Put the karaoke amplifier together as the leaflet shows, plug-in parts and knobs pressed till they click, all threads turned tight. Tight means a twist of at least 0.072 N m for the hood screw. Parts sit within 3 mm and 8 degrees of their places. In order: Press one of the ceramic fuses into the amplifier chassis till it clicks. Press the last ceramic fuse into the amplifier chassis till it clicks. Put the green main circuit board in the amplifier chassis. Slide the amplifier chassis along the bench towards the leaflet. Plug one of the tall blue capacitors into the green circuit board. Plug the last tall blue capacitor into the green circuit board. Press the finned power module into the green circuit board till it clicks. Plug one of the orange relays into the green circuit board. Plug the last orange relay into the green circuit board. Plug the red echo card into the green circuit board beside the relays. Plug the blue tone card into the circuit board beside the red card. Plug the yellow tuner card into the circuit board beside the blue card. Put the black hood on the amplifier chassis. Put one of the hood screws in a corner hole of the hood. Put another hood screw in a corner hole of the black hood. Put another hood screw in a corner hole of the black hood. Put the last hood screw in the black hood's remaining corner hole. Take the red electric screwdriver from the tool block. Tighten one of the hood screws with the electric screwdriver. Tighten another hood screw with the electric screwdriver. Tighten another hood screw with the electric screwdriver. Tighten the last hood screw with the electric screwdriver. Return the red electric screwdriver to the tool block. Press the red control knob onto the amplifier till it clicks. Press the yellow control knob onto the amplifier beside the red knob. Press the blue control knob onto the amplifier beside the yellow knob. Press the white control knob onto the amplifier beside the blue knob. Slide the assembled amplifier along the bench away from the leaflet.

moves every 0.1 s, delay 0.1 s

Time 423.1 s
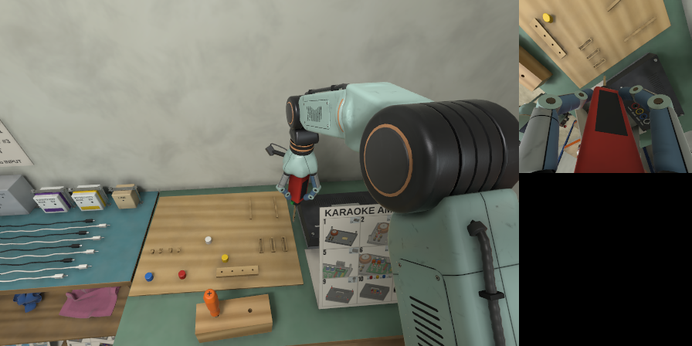C542 R530629380501600498589500546041t500473645i526515646m476515645e545538301

R517499500500501500500
R517499496
R517501494
R518502492
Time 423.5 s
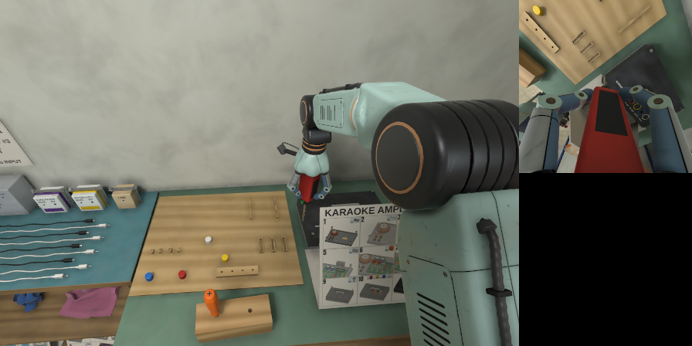C542 R538629380501600498589500545041t500473645i526515646m476515645e548536300

R517503491
R515503491
R509502494
hold
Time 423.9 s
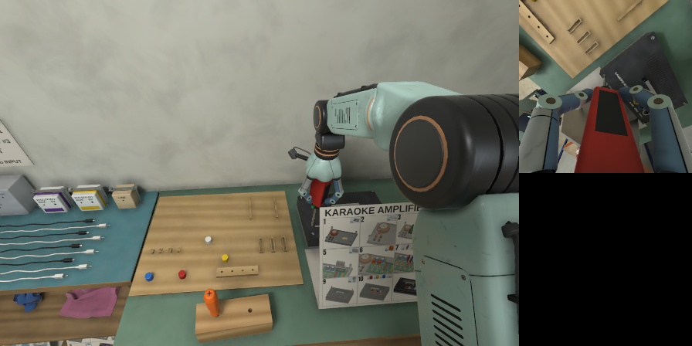C542 R545631376501600498589500545041t500473645i526515646m476515645e551534298

hold
hold
hold
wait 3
R499506499499500499500i455475463
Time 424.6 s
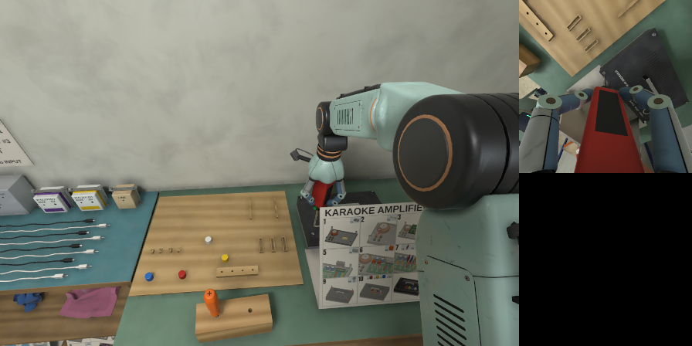C542 R545631376501600498589500545041t500473645i526515646m476515645e551534298

R499512498
R499514498500500499500
R499512499
R500509499
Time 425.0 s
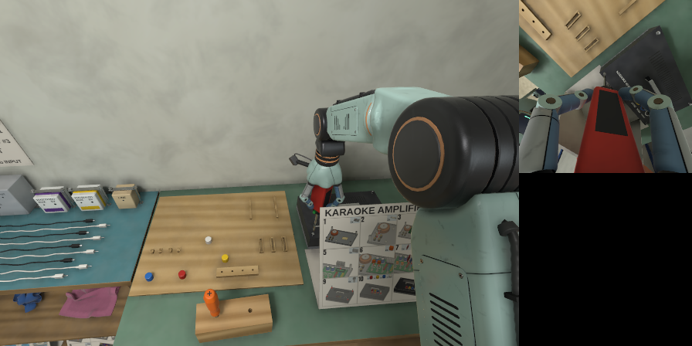C542 R544637376502600498589499545041t500473645i526515646m476514645e550536299

R500507499
R500506500
R500507500
R500509499
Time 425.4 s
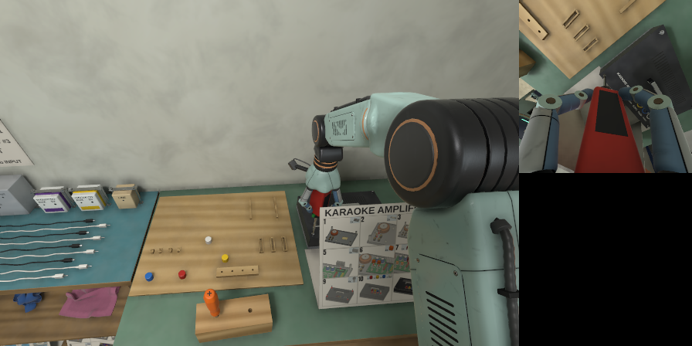C541 R544639376502600498589499545041t500473645i526515646m475514645e550537301

R500510499
R500511500t500534480i457474466m542476467
hold
hold
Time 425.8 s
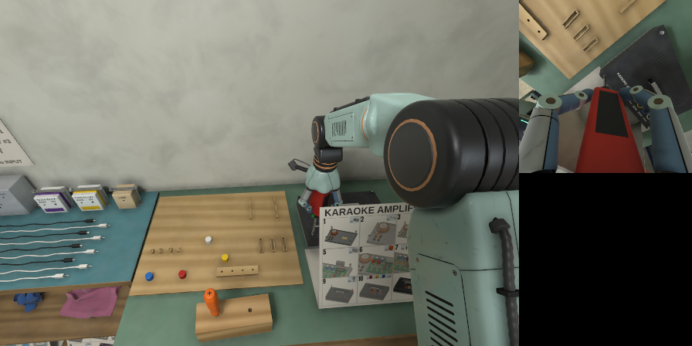C541 R544639376502600498589499545041t500473645i526515645m475514645e550537301

hold
hold
hold
hold
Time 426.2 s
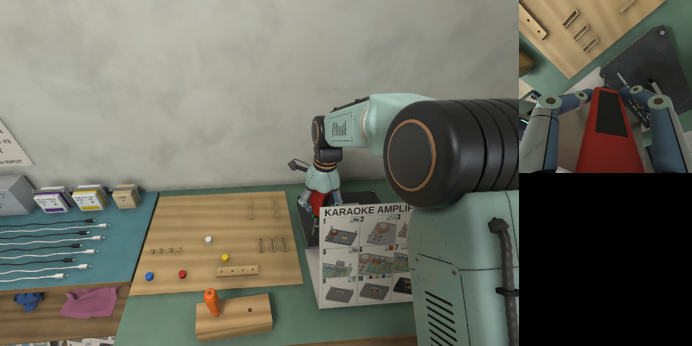C541 R544639376502600498589499545041t500473645i526515645m475514645e550537301

hold
hold
hold
R500510499
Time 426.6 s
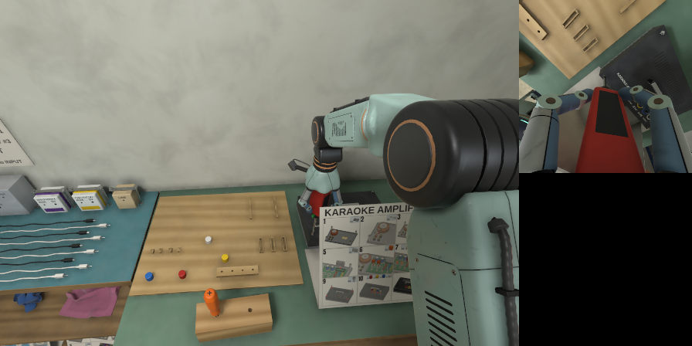C541 R544640376502600498589499545041t500473645i526515645m475514645e550537301

hold
R500510500
hold
hold
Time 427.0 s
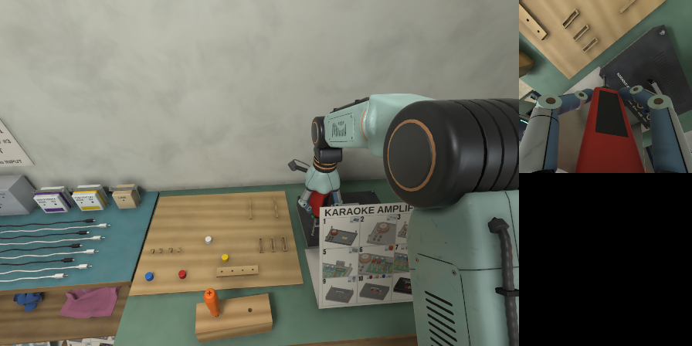C541 R544640376502600498589499545041t500473645i526515645m475514645e550537301

R500510499
hold
hold
R501510500
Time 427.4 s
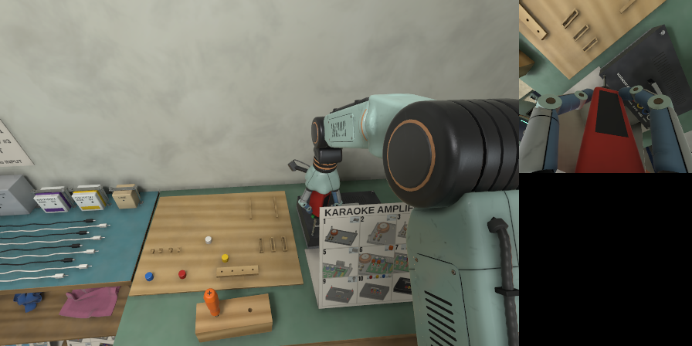C541 R544640376502600498589499545041t500473645i526515645m475514645e550537301

hold
R500510500
hold
R500510499
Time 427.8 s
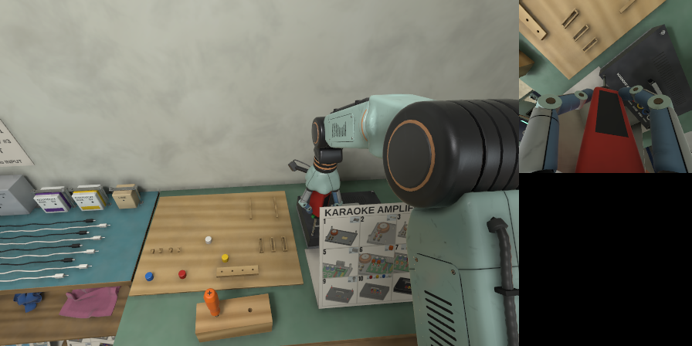C541 R544640376502600498589499545041t500473645i526515646m475514645e550537301

hold
hold
hold
hold
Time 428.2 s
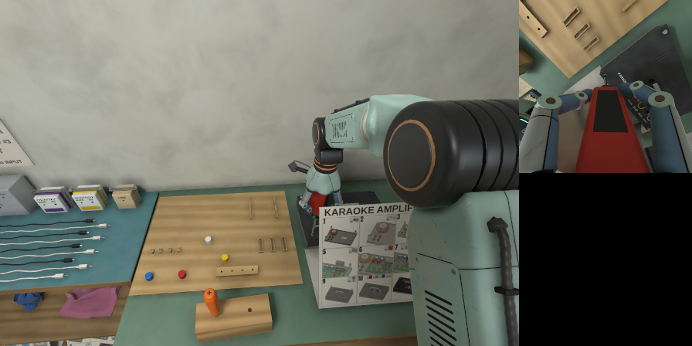C541 R545640376502600497589500547041t500474645i532511645m482519644e550537301

R499504502
R499500502500501500500
R499498501500496500500
R499498501501491500500
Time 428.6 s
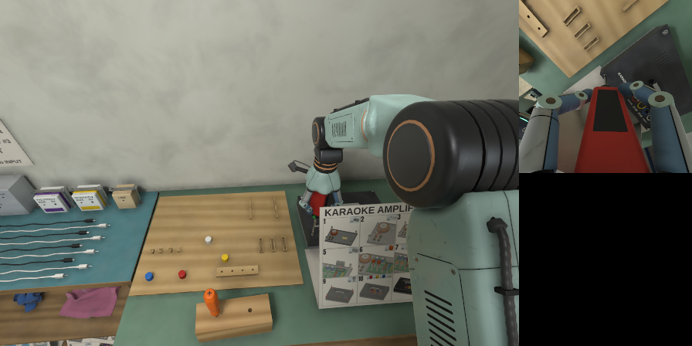C542 R545640375502600497588500548041t500473645i531511646m482518644e550537301

R499498500501489500500
R499497500500488500500
R500498500500490501500
R500498500500493501500
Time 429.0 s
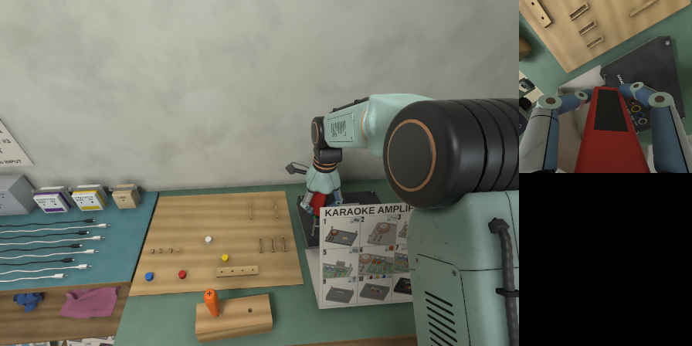C542 R544640375503600497578499562041t500473645i531512646m481517645e550537300

R500496499500494500500
R500494500500495500500i453477465m537475468
R500491502500497500500
R500488505501499500500
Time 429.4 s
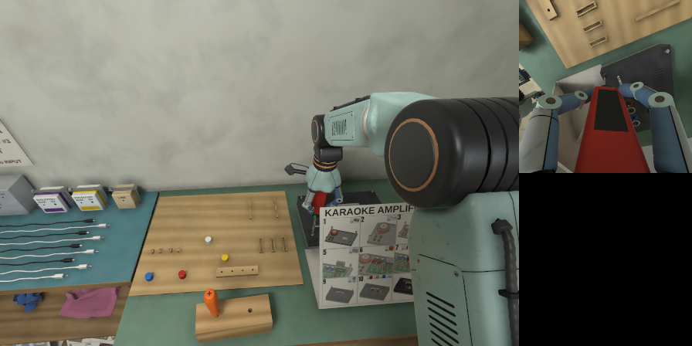C542 R544638376503600498573500569041t500473645i531512646m481517645e550536300

R499487512501502500500
R498487519501504500500
R498489523502504500500
R498491523502503500500
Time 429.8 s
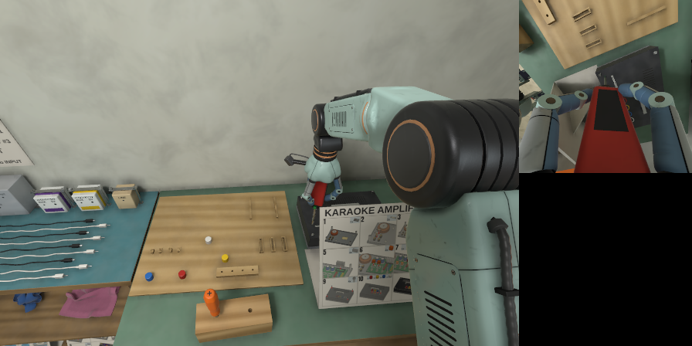C542 R544632382502600499575499566041t500473645i531512646m481517645e550539302

R499493522502503500500
R499495521502504500500i453476465m538475468
R498496522502504500500
R498498524503504500500
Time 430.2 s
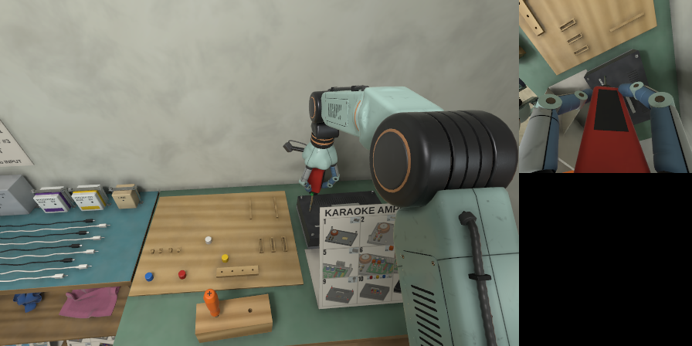C542 R543630392502600502578497562041t500473645i531512646m481518645e549545308

R498500528503504501500
R498500531503505501500
R498501530503505500500
R498503526503504500500
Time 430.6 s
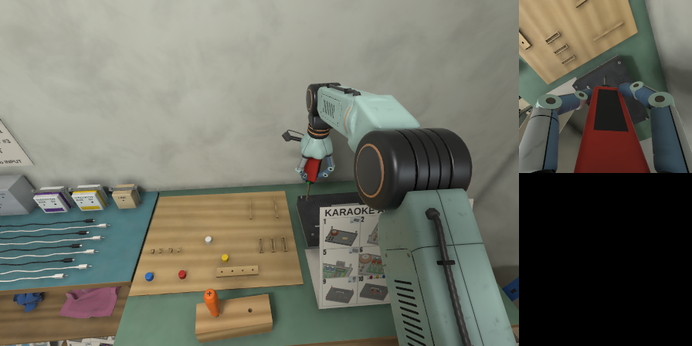C542 R542630404502600505582496556041t500473645i531512646m481518644e549558316

R498504522502503500500
R498503518502503500500i453475465m538476468
R499502511
hold
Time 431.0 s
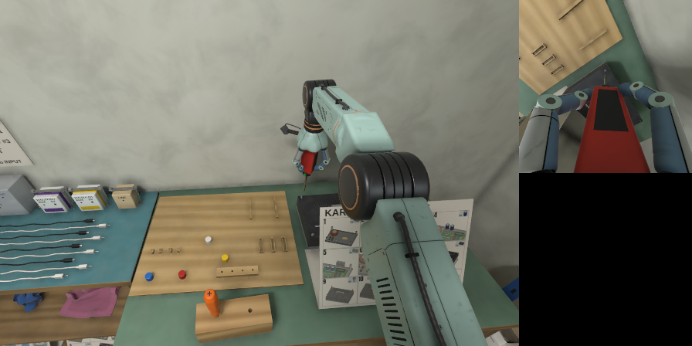C542 R541631413502600508585494552041t500473645i531511646m481518644e548570322

hold
hold
R498505498
R497511497499500500500
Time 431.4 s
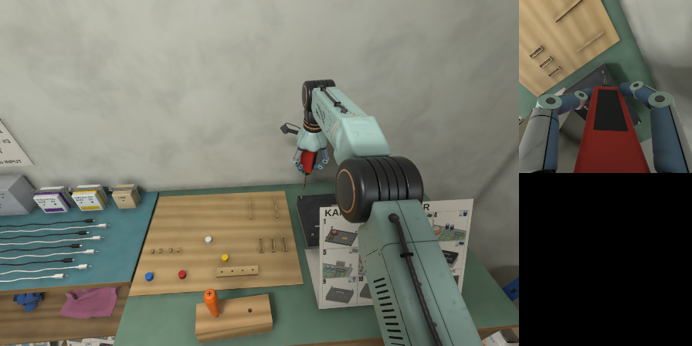C542 R541632414502600508585494552041t500473645i531511646m481518644e548570322

R498513498
R500513499
R501510500
R500507500
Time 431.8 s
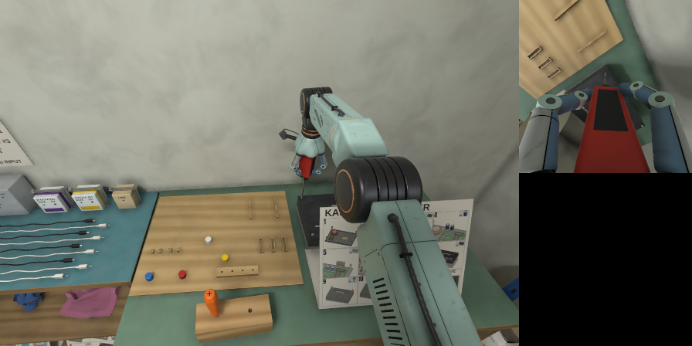C542 R541638413502600507585495552041t500473645i531511646m481518644e548570322

R500506500
R500506500
R500508501
R500510501
